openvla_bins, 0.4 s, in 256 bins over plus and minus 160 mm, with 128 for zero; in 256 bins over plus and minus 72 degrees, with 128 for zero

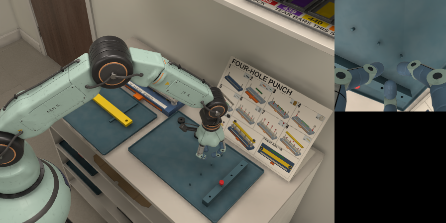R 143 146 1260, 2 68 73, 69 -54 48, 21, tips 0 -19 147, 16 9 147, -16 9 146. Base. Camera 1125, 0 -69 -73

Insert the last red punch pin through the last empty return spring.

159 174 95 127 127 129 39 128 128 128 128 128 128 128 128 128 128 128 128
